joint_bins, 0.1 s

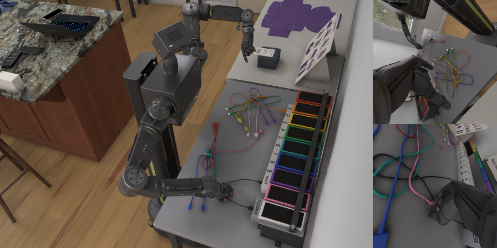R joints 68 85 -99 121 91 -33 -51, 378 -290 3, 15 -11 -98, 28 96 -6, 0, tips 14 30 91, 16 45 92, 6 37 53, -9 35 47, -18 35 43. L joints 64 124 -70 111 144 -78 -124, 268 467 215, 41 -2 -91, 13 99 4, 61, tips 13 11 103, 13 -89 104, 5 -37 63, -8 -34 56, -18 -33 50. Torso joints 741. Base. Camera 712 -1091 1370, -35 61 -71, 91 39 -11

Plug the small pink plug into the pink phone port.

124 131 127 129 109 143 157 0 128 128 128 128 128 128 128 128 128 128 128 128 128 128 128 128 128 128 128 128 128 128 194 128 128 128 128 128 128 128 128 128 128 128 128 128 128 128 128 128 128 128
